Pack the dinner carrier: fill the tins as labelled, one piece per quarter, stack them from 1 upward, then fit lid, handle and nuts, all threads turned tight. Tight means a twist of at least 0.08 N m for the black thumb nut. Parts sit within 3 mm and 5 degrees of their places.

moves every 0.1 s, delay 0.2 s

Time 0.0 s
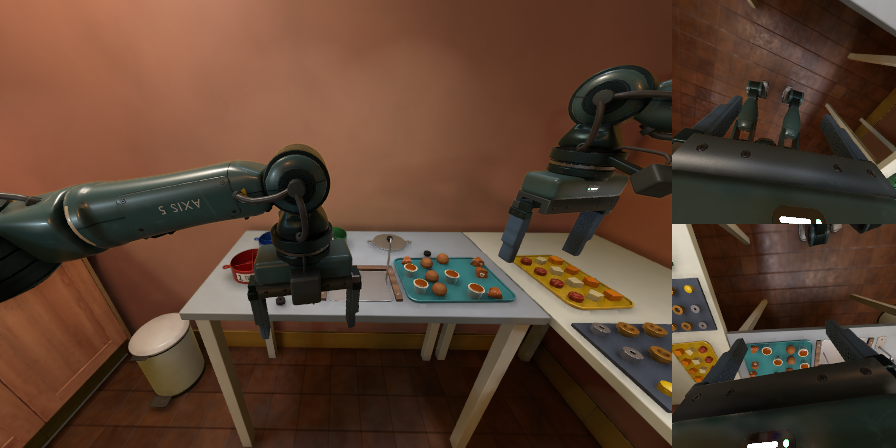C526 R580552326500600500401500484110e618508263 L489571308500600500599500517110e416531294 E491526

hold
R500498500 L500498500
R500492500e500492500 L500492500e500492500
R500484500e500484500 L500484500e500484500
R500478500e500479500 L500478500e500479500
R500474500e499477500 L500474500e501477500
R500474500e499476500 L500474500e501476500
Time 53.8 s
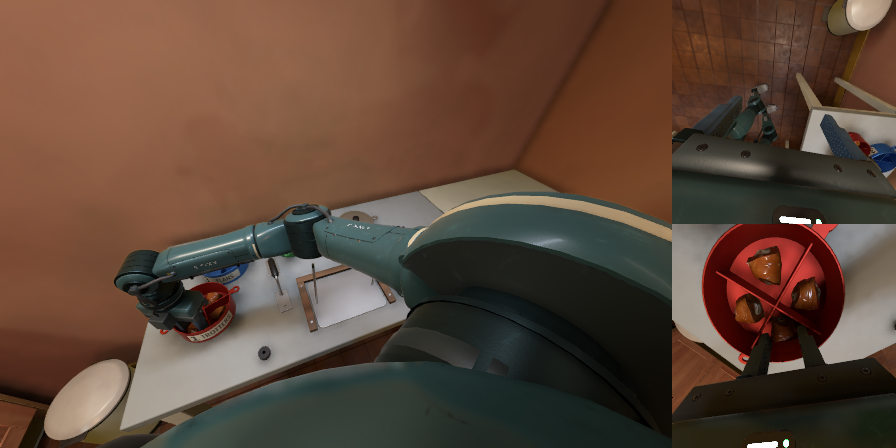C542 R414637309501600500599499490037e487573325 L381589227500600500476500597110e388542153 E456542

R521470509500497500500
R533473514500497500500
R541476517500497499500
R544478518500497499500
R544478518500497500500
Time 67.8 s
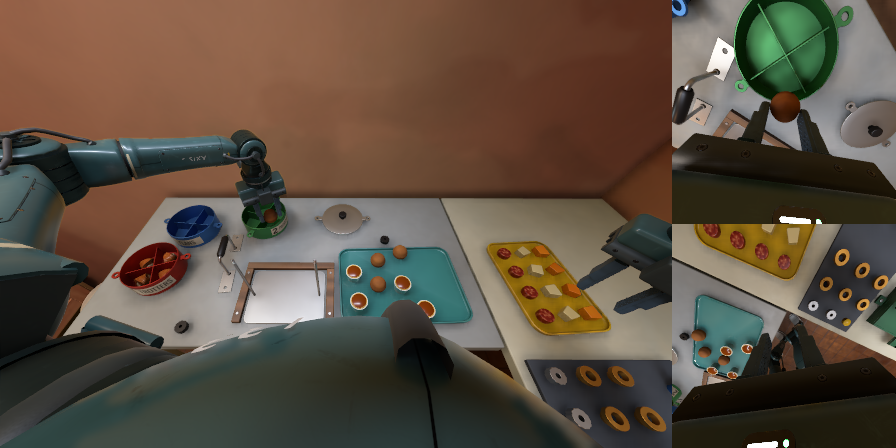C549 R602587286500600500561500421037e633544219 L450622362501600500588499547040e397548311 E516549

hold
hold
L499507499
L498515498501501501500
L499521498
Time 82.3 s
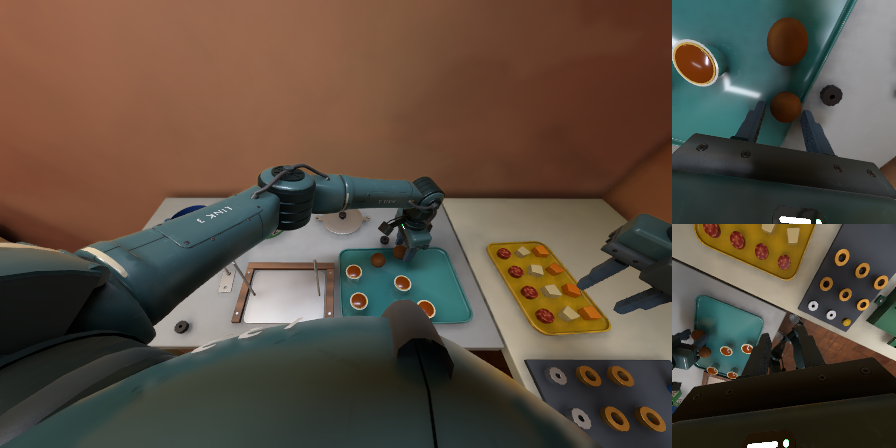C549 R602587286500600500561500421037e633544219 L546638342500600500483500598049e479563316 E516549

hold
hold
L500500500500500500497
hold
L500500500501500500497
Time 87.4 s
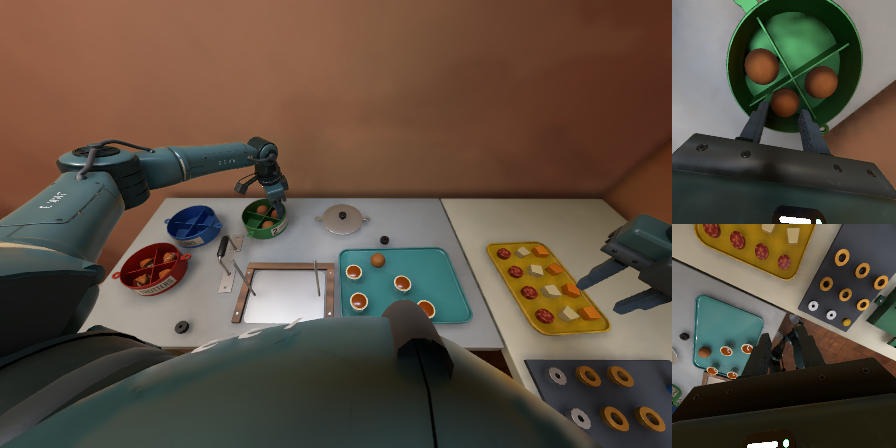C549 R602587286500600500561500421037e633544219 L451633378500600501454499589043e412556318 E516549

L525482485
L536492479
L542499476
L544502474e515500507
L544503473e518500508
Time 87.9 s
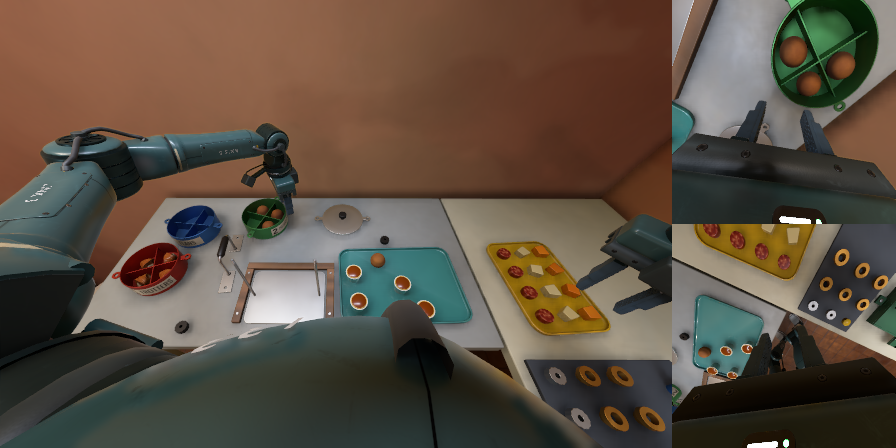C549 R602587286500600500561500421037e633544219 L463623372500600501454499589049e411552319 E516549

L544502474
L545503473
L544503474
L544503474
L544503474
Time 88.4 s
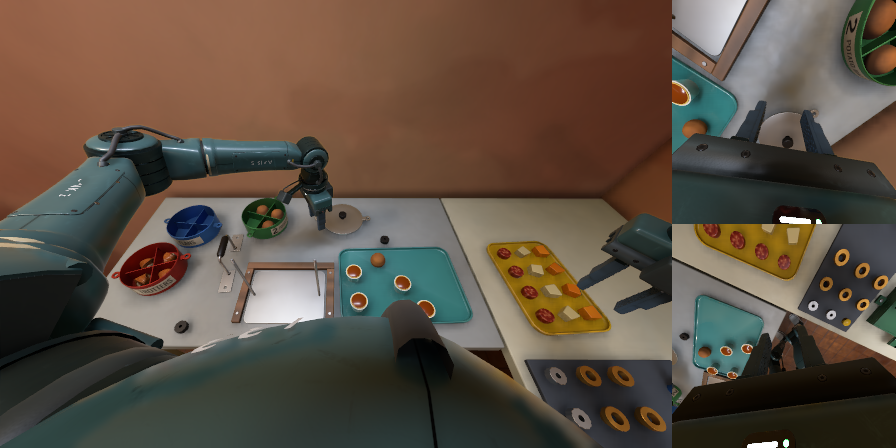C549 R602587286500600500561500421037e633544219 L487624358500600501454499589049e421552323 E516549

L544503474
L544502474
L544502474
L544503474
L542505476
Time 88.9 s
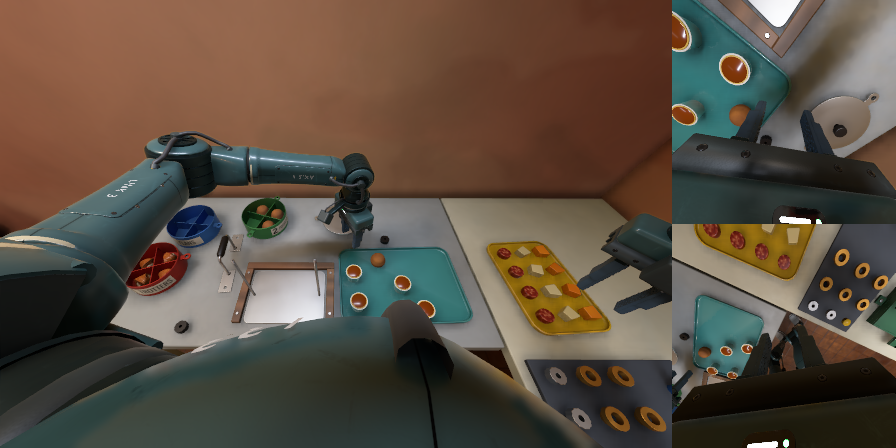C549 R602587286500600500561500421037e633544219 L511626344500600501454499589049e438555326 E516549

L529511483
L516515491
L506511497
hold
hold
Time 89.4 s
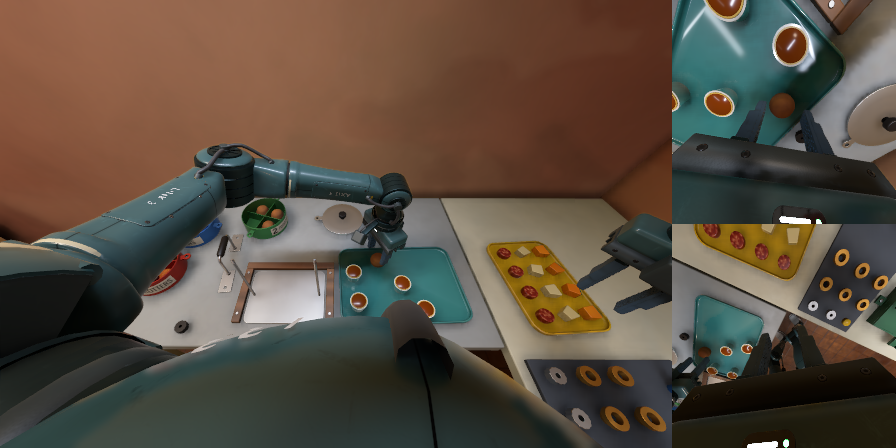C549 R602587286500600500561500421037e633544219 L527631335500600501454499589049e454559325 E516549

L499500500
L499502500
L500507500499500499500
L500513500
L500515500
L500514499
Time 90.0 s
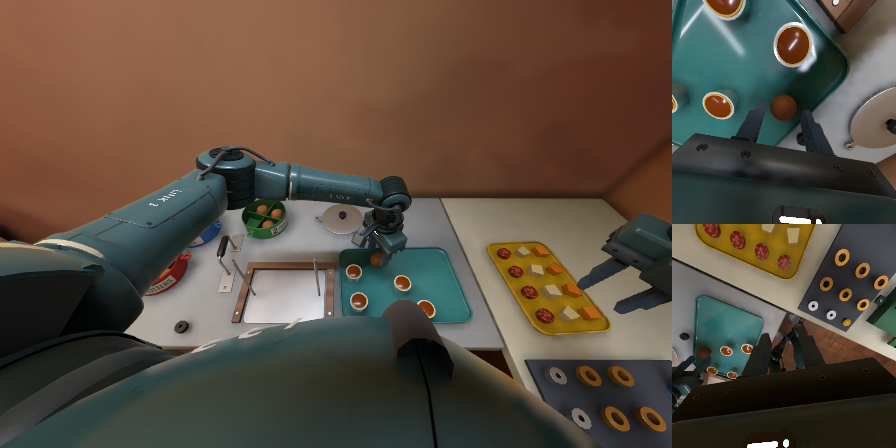C549 R602587286500600500561500421037e633544219 L527633335500600500454500589049e454561324 E516549

L500508500
hold
L500500500
L500500499500500500497
hold
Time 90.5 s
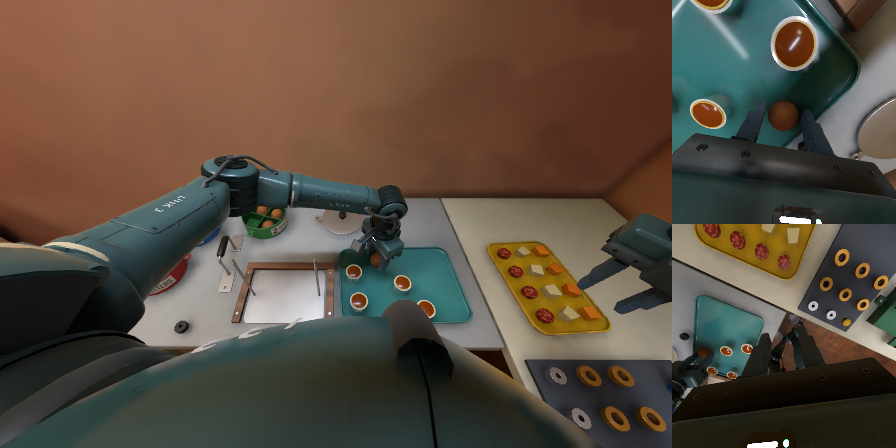C549 R602587286500600500561500421037e633544219 L526638335501600500454500589049e455563324 E516549

L500500500
L500500500500500500497
hold
L500500500500500500497
hold
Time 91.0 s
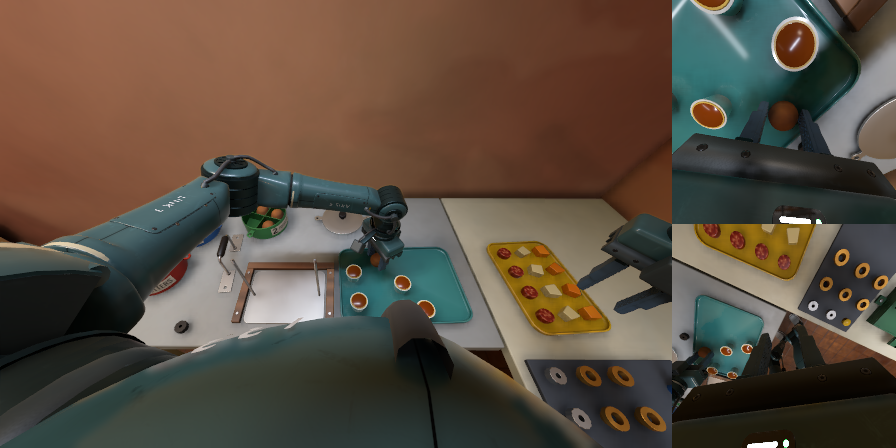C549 R602587286500600500561500421037e633544219 L526638334501600500454500589043e455563324 E516549

hold
hold
hold
L500485500
L498472501
L485470507e482480507
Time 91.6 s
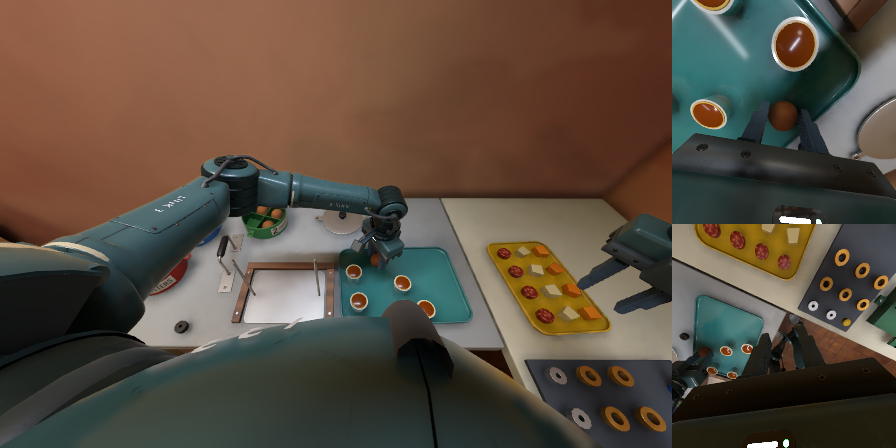C549 R602587286500600500561500421037e633544219 L526638334500600500454500589040e455563324 E516549

L468477512
L455486516
L450493517
L447496519
L447496519
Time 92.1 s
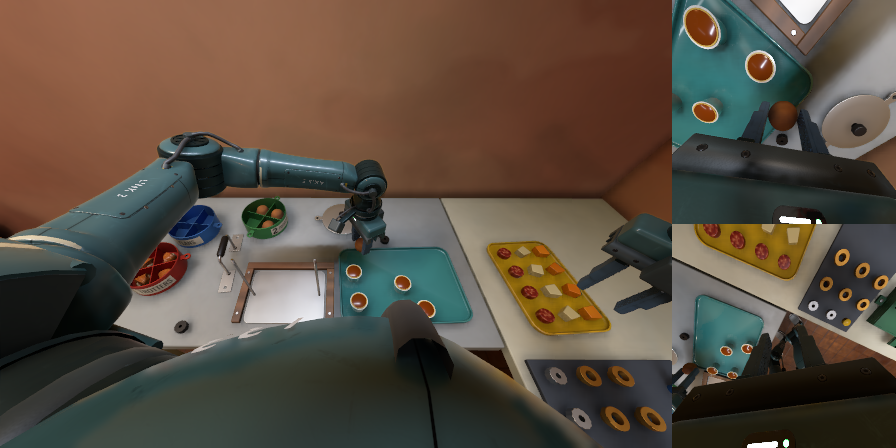C549 R602587286500600500561500421037e633544219 L512625340501600500454500589040e442555326 E516549

L446496520
L446496520
L446496520
L446496519
L447497519
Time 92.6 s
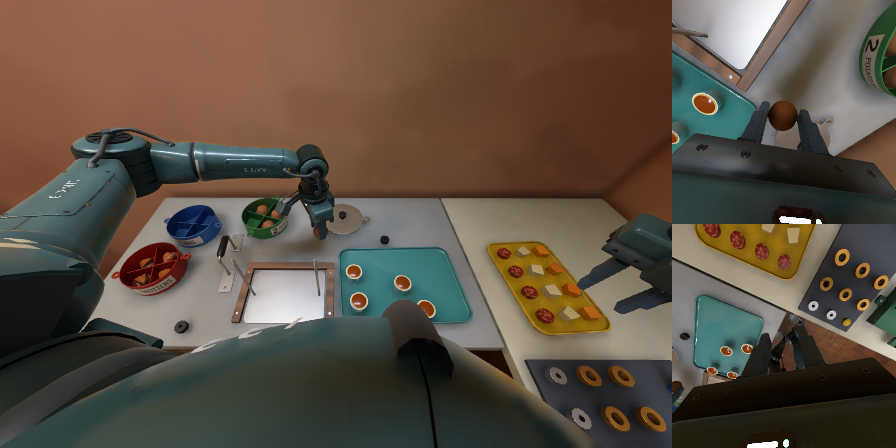C549 R602587286500600500561500421037e633544219 L483623350501600500454500589040e417552322 E516549

L447498519501500501500
L446499520e474492484
L446499520
L447499519
L448500519
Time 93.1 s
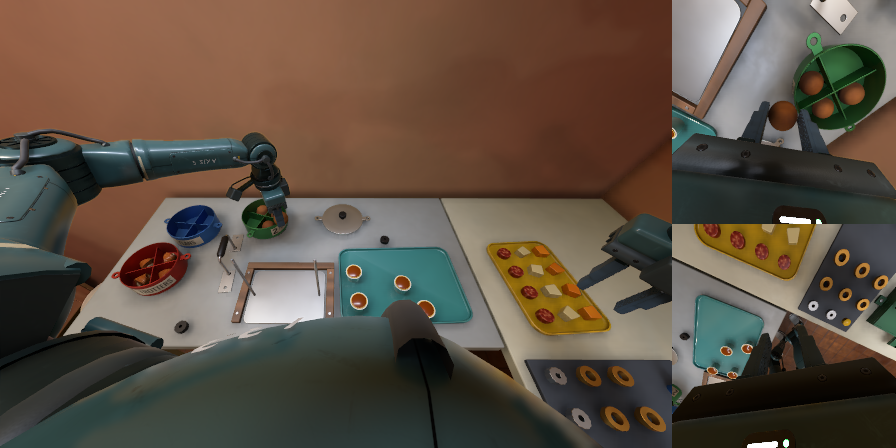C549 R602587287500600500561500421037e633544219 L454622360500600501454499589040e400549313 E516549

L458500515
L469500511
L484500506
L495500502
hold
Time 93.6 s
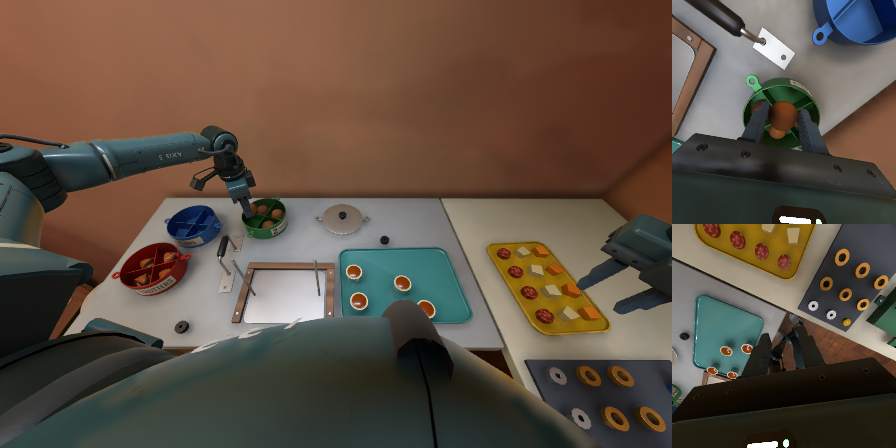C549 R602587286500600500561500421037e633544219 L431622368500600501454499589040e392548306 E516549

hold
L500507500
L500515500499499500500
L500521500
L501523500
L500521500
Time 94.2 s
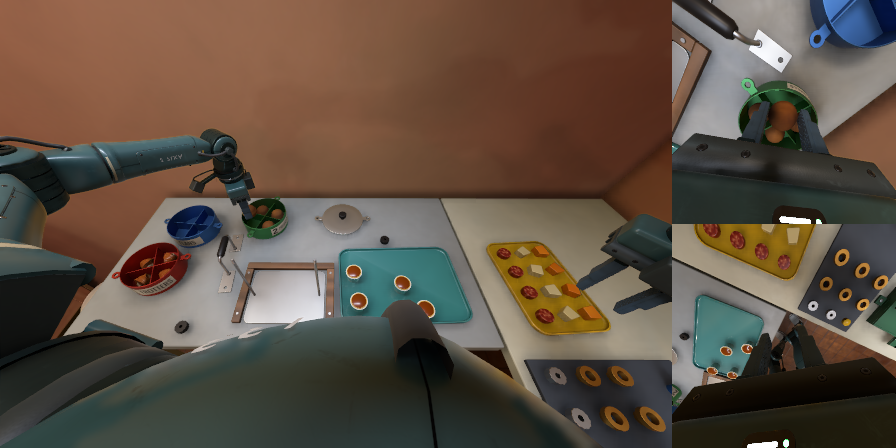C549 R602587286500600500561500421037e633544219 L431625368500600500454500589040e393549307 E516549

L500517500
L500513500
L500510500500500500503
L500505500
hold
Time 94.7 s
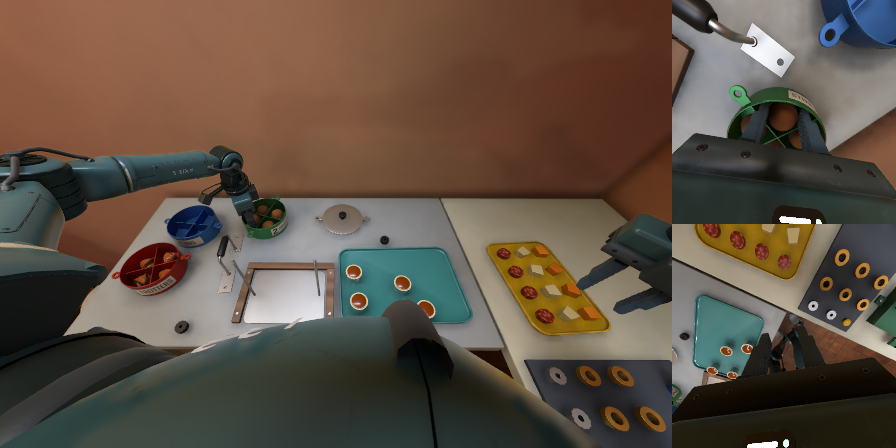C549 R602587286500600500561500421037e633544219 L431635368500600500454500589040e395553308 E516549

L500500500
hold
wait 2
R508500502500503500500 L500494500
R517500504500507500500 L500486500
R529500506500511500500 L500477500
